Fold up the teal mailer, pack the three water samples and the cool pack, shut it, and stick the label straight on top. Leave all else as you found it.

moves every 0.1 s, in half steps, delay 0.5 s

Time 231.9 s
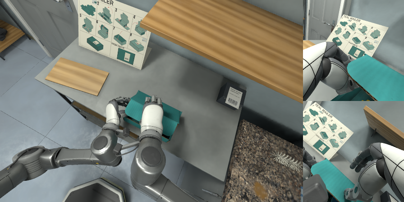C566 R514632296507590542514457589050t513518634i524584635m507584635r489584631e571598190 L494655313560557556557519420006t516463634i526438637m506444634r488449630e401669250

Lt498511500i500491500m500488501r500486500
Lt498511500i500490500m500488500r500485500
Lt498510500i500491500m500490500r500487500
Lt499505500i500494500r500492500
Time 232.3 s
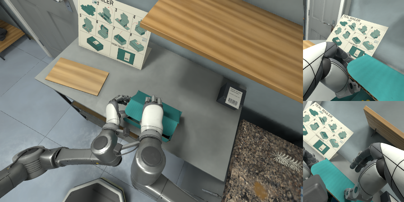C566 R514632296507590542514457589050t513518634i524584635m507584635r489584631e571598190 L494655313560557556557519420026t515472634i525428635m506431635r488435631e401669250

Lt500501500
Lt500498500
hold
L495498493
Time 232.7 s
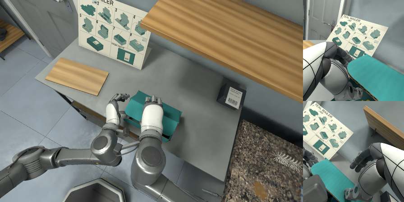C566 R514632296507590542514457589050t513518634i524584635m507584635r489584631e571598190 L494655313560557556557519420054t513485634i525416636m507416635r488416631e401669250

L489496475
Rt500499500 L484494460
L477494452e489514485
L473496449502502501500e482514487
R498498499 L468498450505506504500e468514489
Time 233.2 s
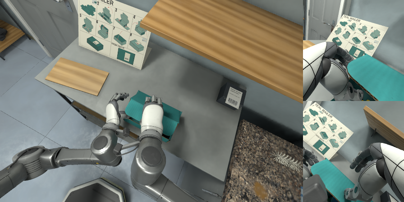C566 R514632296507590542514457589050t513518634i524584635m507584635r489584631e571598190 L494655313560557556557519420060t512487634i525411636m507412635r488411631e401669250

Rt500499501 L465496461509512510500e452508499
L467494480516522516500e433494518
L473494495520532519500
L473492504522536524500
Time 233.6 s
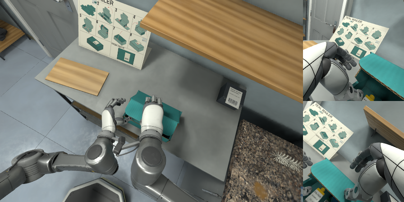C566 R514632296507590542514457589050t513518634i524584635m507584635r489584631e571598190 L490654305560557556557519420059t512487634i525411636m507411635r488411631e399672247

Rt500499500 L472492508524536525500
L474492510525536523500e407452543
L477492509525536523500e409444544
Rt500499499 L477490509525536523500e414438541
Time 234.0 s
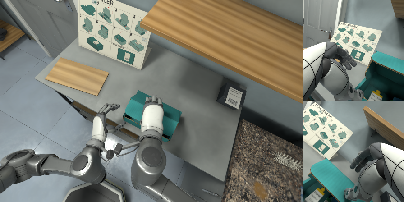C566 R514632296507590542514457589050t513518635i524584635m507584635r489584631e571598190 L484653298562557554544531416059t512487634i525411636m507411635r488411631e389673247

L475490511525536523500
L477490509525538523500
L477490509524538525500
L478492511522538524500
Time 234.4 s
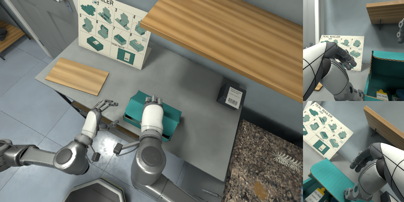C566 R514632296507590542514457589050t513518635i524584635m507584635r489584631e571598190 L479652299564560548514552416059t512487634i525411636m507411635r488411631e370666255

L483494512522538521500e444426521
Rt500501500 L485496511523540519500
L487498510520542519500
L491500511517540517500
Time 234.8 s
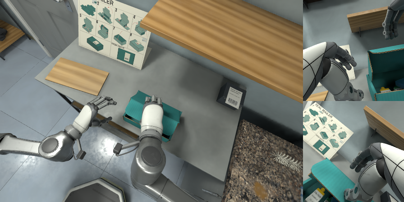C566 R514632296507590542514457589051t513517634i524584635m507584635r489584631e571598190 L474651301565563542481567428059t512487634i525411636m507411635r488411631e352653263

L494504511514538514500
L497506510511538512500
L501510511508536509500
L507514511506536508500
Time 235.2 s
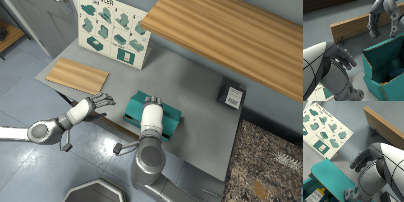C566 R514632296507590542514457589050t513517634i524584635m507584635r489584631e571598190 L471650304565567535452572450059t512487634i525411636m507411635r488411631e340638267

L511516509505538507500
Rt500500501 L514518509502538504500
L516520508500536503500
L518520510499536504500
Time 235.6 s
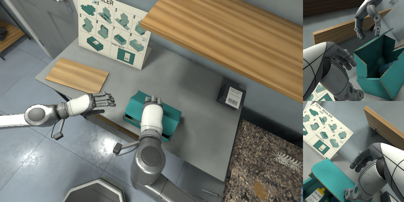C566 R514632296507590542514457589050t513518634i524584635m507584635r489584631e571598190 L470652306566571523434570473059t512487634i525411636m507411635r488411631e336632267

L519522508499538504500
L519522508499538504500
L521522509499536504500
L521522509499536504500
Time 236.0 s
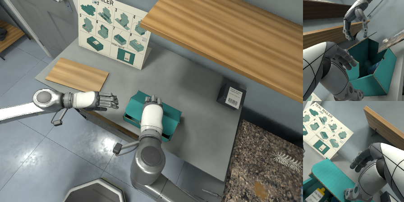C566 R514632296507590542514457589050t513518634i524584635m507584635r489584631e571598190 L473657307568573506427568495059t512487634i525411636m507411635r488411631e342637268

Rt500500499 L516518506501532506500
L509506502
hold
Rt500499500 L498498496500500500500
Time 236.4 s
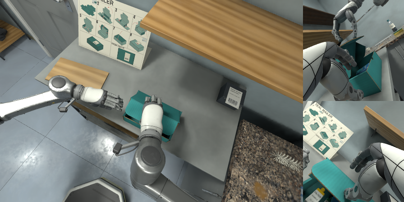C566 R514632296507591542514457589050t513518635i524584635m507584635r489584631e571598190 L477662309565575487427566516059t512487634i525411636m507411635r488411631e354638273

hold
hold
hold
hold
